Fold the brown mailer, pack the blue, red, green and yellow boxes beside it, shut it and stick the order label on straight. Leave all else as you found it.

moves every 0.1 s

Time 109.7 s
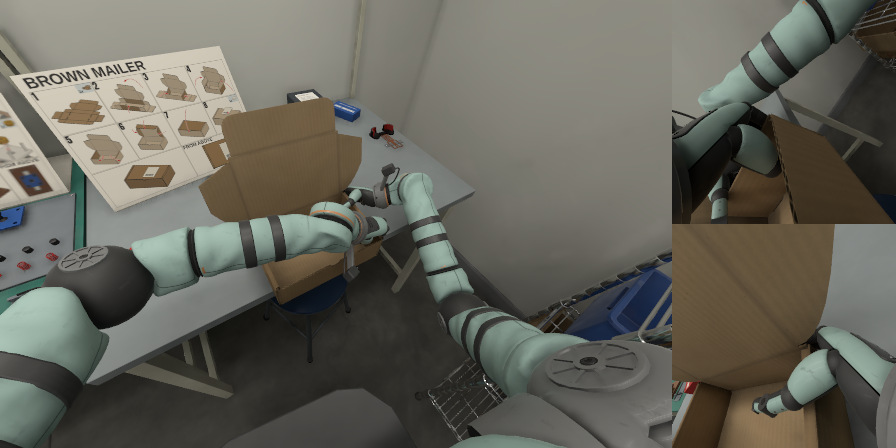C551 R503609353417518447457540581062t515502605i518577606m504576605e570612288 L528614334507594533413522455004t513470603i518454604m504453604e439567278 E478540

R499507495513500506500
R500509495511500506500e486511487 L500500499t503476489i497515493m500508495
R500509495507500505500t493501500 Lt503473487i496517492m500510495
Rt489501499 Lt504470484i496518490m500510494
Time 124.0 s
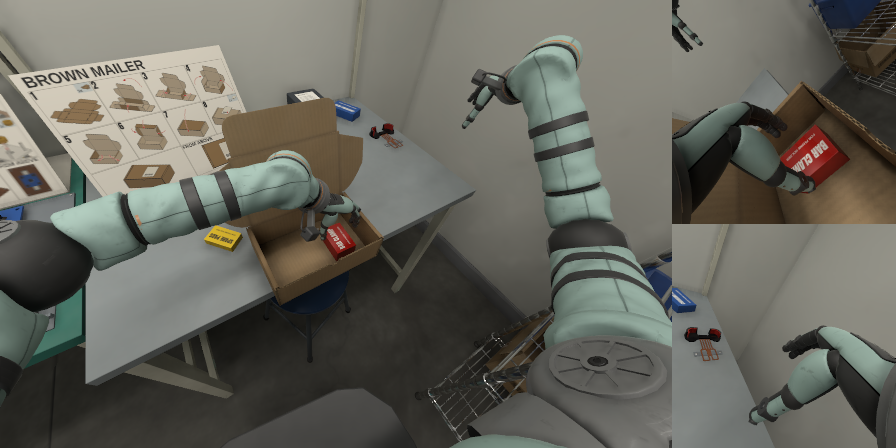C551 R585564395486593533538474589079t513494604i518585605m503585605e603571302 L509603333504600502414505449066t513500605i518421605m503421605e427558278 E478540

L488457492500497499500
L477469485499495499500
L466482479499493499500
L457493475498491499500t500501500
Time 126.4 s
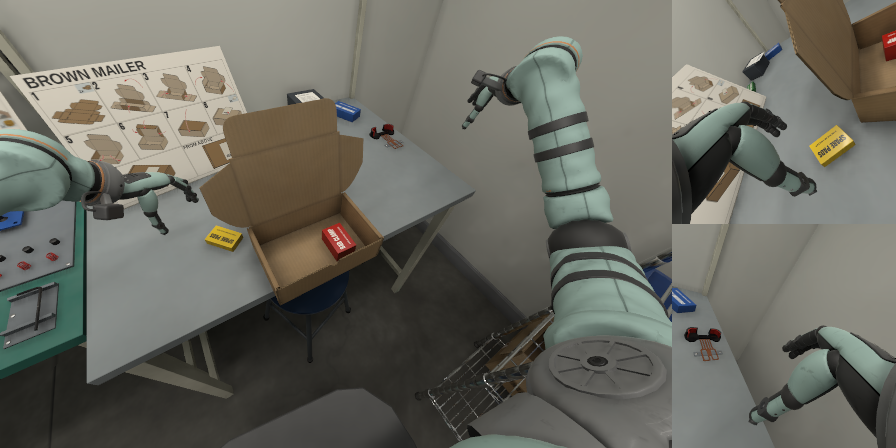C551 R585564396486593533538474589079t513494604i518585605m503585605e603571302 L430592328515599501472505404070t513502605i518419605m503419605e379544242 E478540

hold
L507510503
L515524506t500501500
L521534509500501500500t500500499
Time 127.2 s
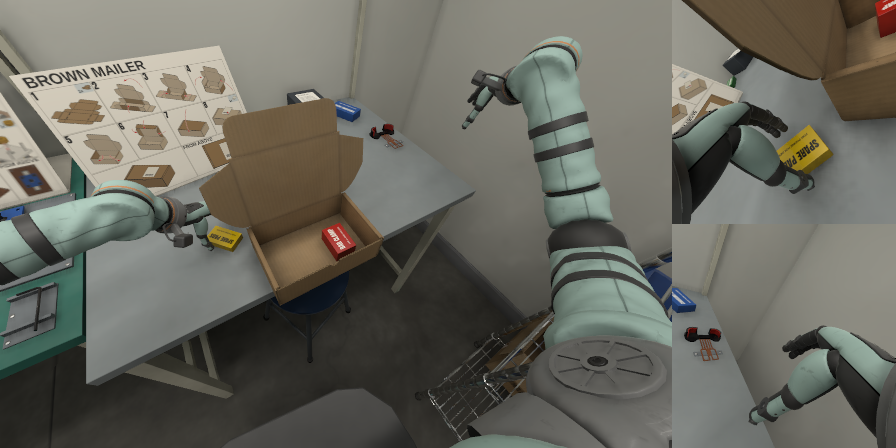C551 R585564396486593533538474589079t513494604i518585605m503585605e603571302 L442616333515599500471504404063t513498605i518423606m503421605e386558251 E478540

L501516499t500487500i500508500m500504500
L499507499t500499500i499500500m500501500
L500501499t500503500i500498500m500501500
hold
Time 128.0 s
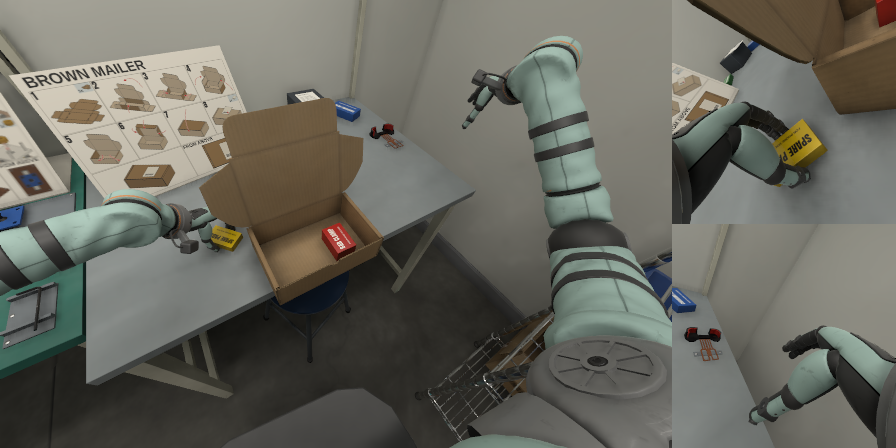C551 R585564396486593533538474589079t513494604i518585605m503585605e603571302 L442619334515599500471505404044t513489605i518432606m503432606e387560252 E478540

Lt500492500i500510500m500505500
Lt500503499i500506499m500500499
Lt500492499i500506499m500504499
Lt501479496i500512497m500508498
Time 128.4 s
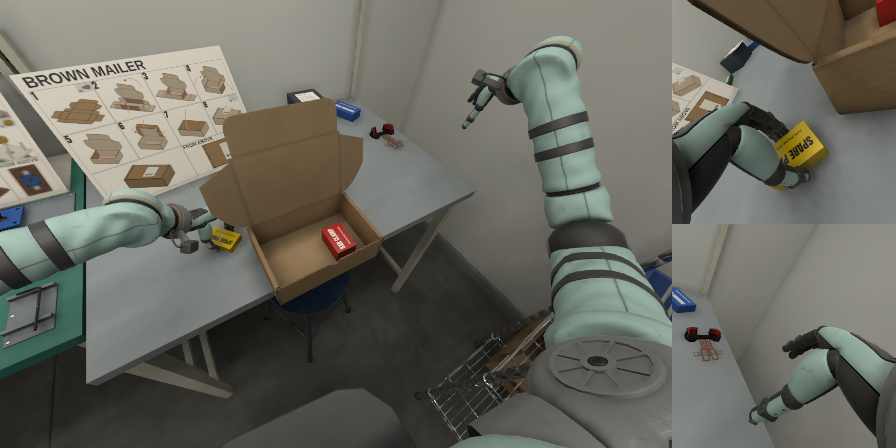C551 R585564396486593533538474589079t513494604i518585605m503585605e603571302 L442619334515599500471505404041t512490605i518436605m503436605e387560252 E478540

Lt503468492i500516496m500510498
Lt503470492
Lt503469491i499519495m500513497
Li499520495
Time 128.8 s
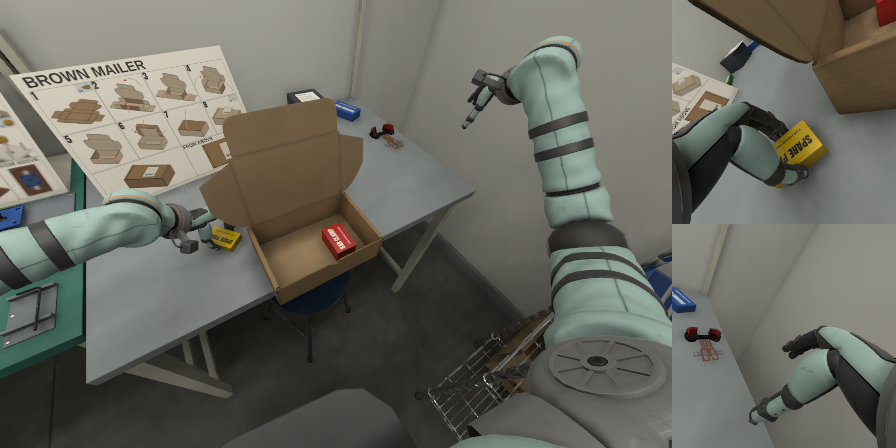C551 R585564396486593533538474589079t513494604i518585605m503585605e603571302 L442619334515599500471505404038t513487605i518436605m503436605e387560252 E478540

hold
hold
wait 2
L499497498
L499489498
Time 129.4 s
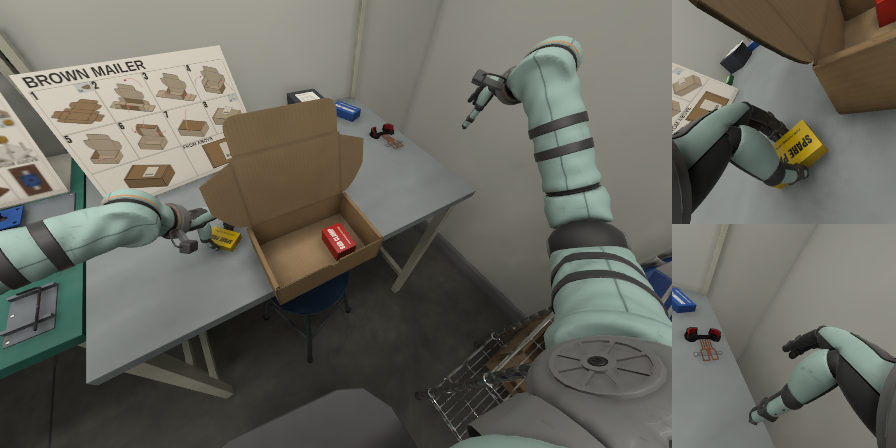C551 R585564396486593533538474589079t513494604i518585605m503585605e603571302 L442618333515599500471505404038t513487605i518436605m503436605e387560252 E478540

L500479499
L500470499
L500464498500501500500
L500462498
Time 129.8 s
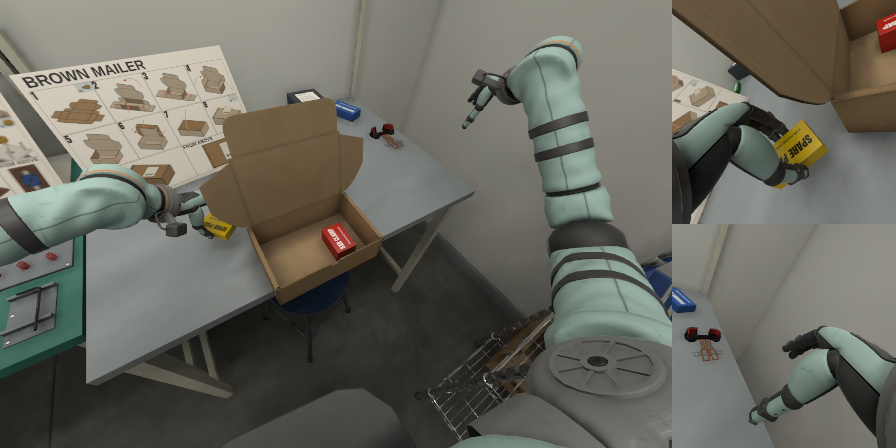C551 R585564396486593533538474589079t513494604i518585605m503585605e603571302 L442605333515599500471505405038t513487605i518436605m503436605e385553252 E478540

L499463499
L499470499
L500478499
L500487499
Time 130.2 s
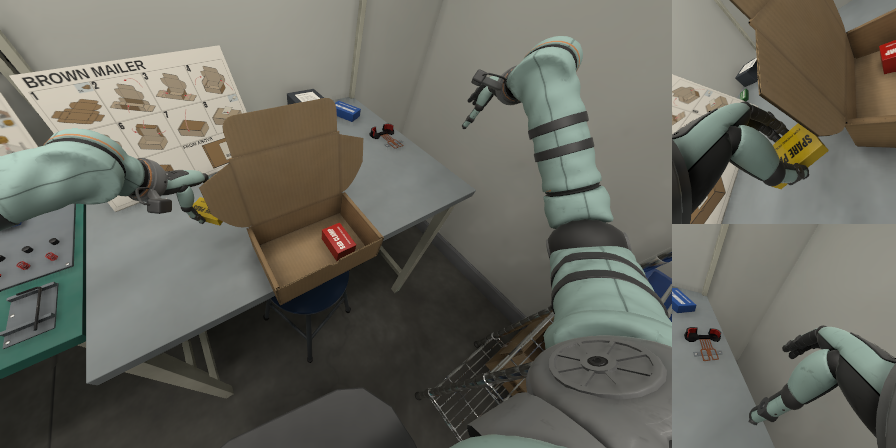C551 R585564396486593533538474589079t513494604i518585605m503585605e603571302 L442594334515599500471505405038t513487605i518436605m503436605e385546251 E478540

hold
hold
hold
L488499491500502500500
L475499483500504500500
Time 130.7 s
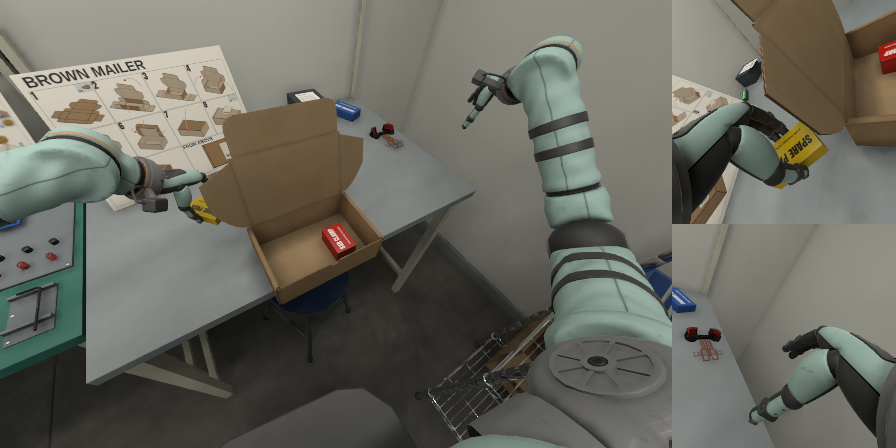C551 R585564396486593533538474589079t513494604i518585605m503585605e603571302 L440594332515599500469505405038t513487605i518436605m503436605e383546249 E478540

L465498477500506500500
L461498473500508500500
L467499467500510500500
L481499462500511500500t501470491m501513496
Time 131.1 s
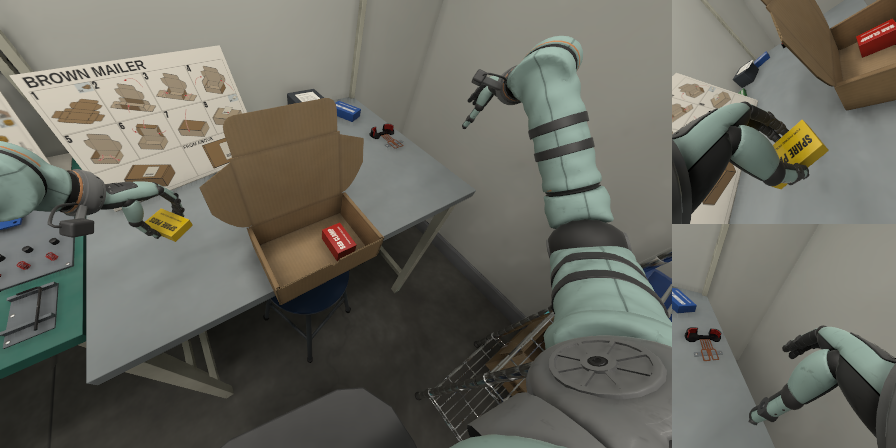C551 R585564396486593533538474589079t513494604i518585605m503585605e604571302 L425593321515599499458505409038t513487605i518436605m503436605e375546235 E478540

L505499463499511500500
L528499467499510500500
L541499474499509499500
L547499482499509499500e505499515
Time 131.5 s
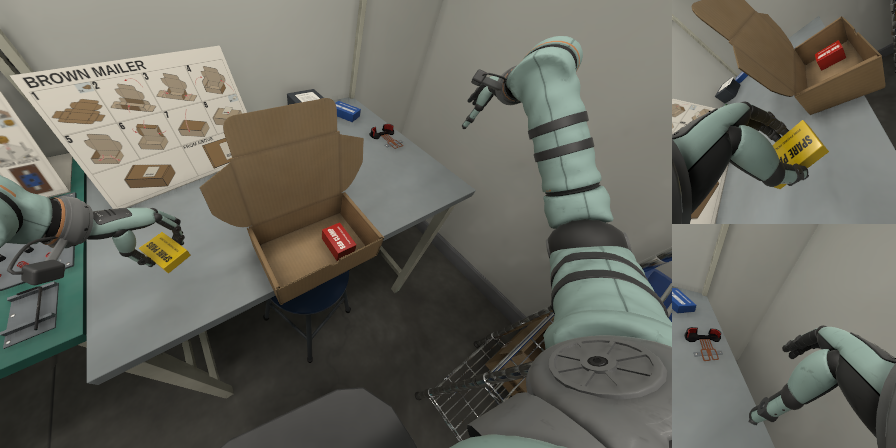C551 R585564396486593533538474589079t513494604i518585605m503585605e604571303 L434594307514599497445505416038t512487604i518437605m503436605e373545229 E478540

L550499492499509500500
L551498502500509500500
L549498511500509499500
L547498517500508499500
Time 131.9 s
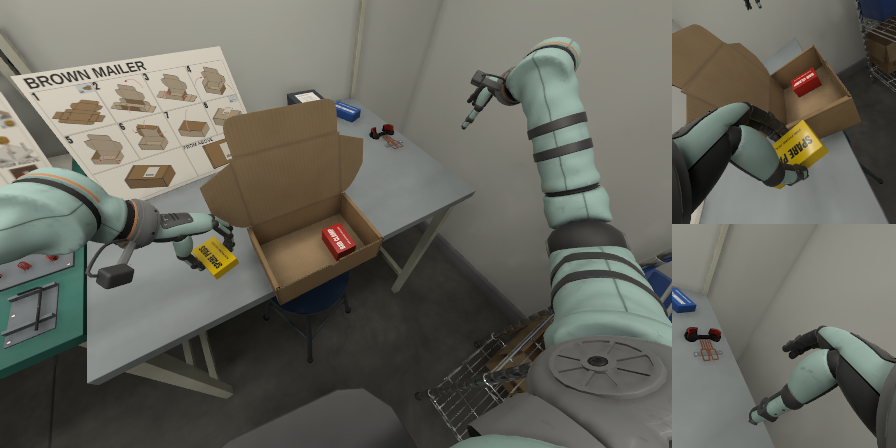C551 R585564396486593533538474589079t513494604i518585605m503585605e603571303 L454594307514599495436505424038t512487604i518437605m504436605e380547244 E478540

L546499520500508500500
L546498521501508500500
L546498522501507500500
L546498522501507499500
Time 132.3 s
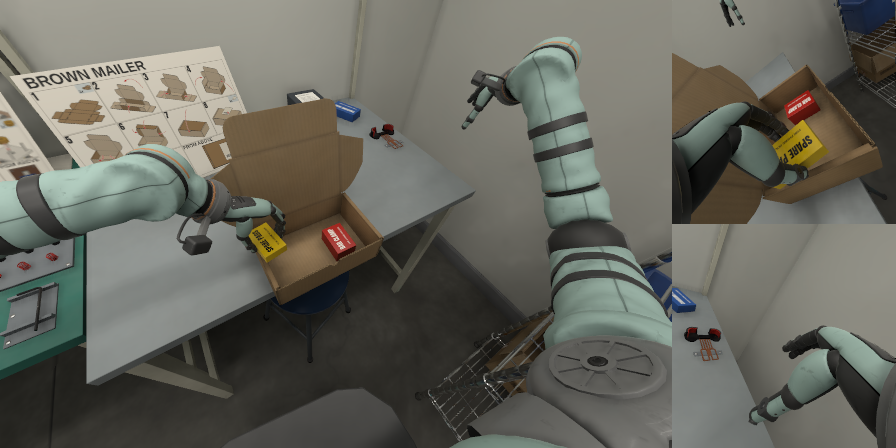C551 R585564396486593533538474589079t513494604i518585605m503585605e603571302 L477594317513599492426504433038t512487604i518437605m504436605e394549262 E478540

L545498522501508499500
L545498522501508500500
L545498522501507500500
L543500521501507499500
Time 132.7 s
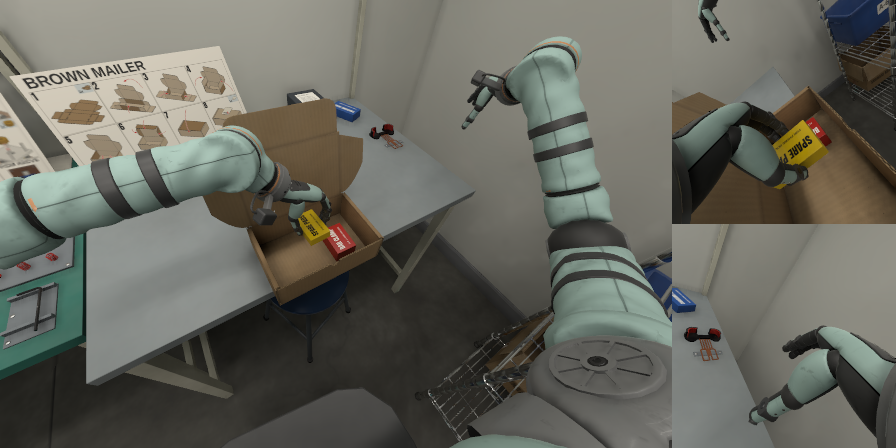C551 R585564396486593533538474589079t513494604i518585605m503585605e603571302 L495594326511599490419503442038t512487604i518437605m504436605e414551275 E478540

L535510517502506499500t503470491i499519495
L525520512502504499500
L513526506
L503527501
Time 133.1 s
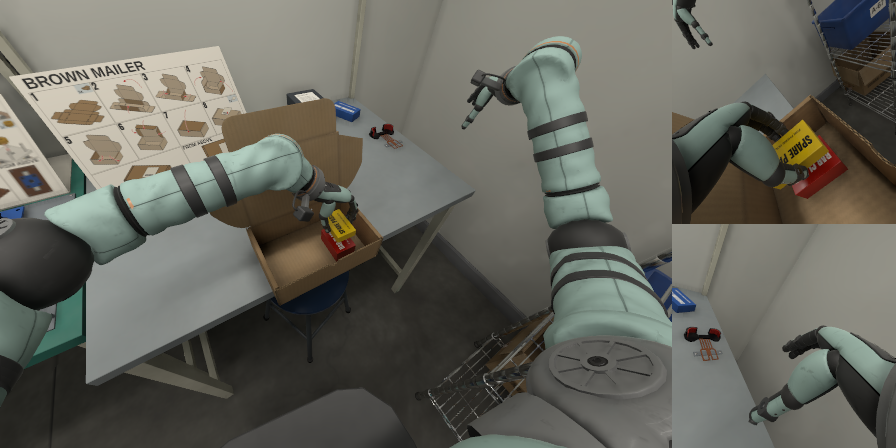C551 R585564396486593533538474589079t513494604i518585605m503585605e603571302 L509602333511599490414504449038t513487604i517437605m503436605e428558279 E478540

L499522499
L498515499t502477495i500514497m500510497
L499507499t501492499i500505499m500503499
Lt500501500i500499500m500499500
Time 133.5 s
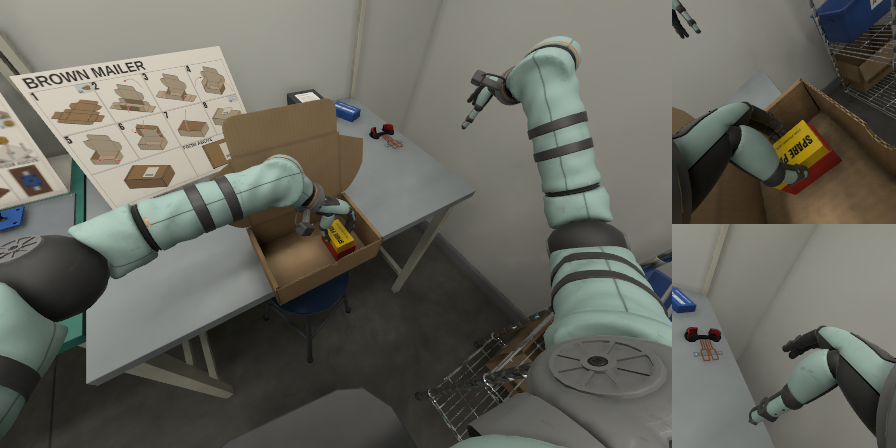C551 R585564396486593533538474589079t513494604i518585605m503585605e603571302 L509610333512599490414505449039t513488604i518437605m503436605e429563278 E478540

Li500499500
Lt500501500i500498500m500498500
Lt500501500i500498500m500498500
Lt500504500i500494500m500494500
Lt500509500i500490500m500490500
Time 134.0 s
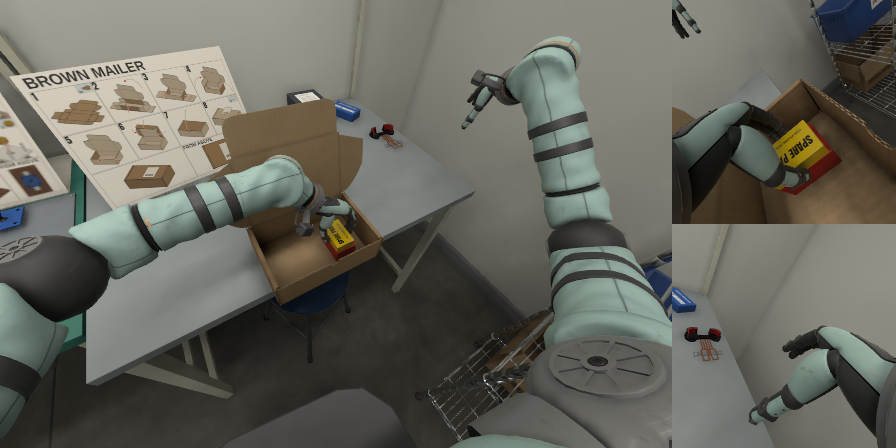C551 R585564396486593533538474589079t513494604i518585605m503585605e603571302 L509610333512599490414505448045t513491604i518433605m503433605e429563278 E478540

Lt500507500
Lt500504500
hold
Lt500499500
Lt500499500
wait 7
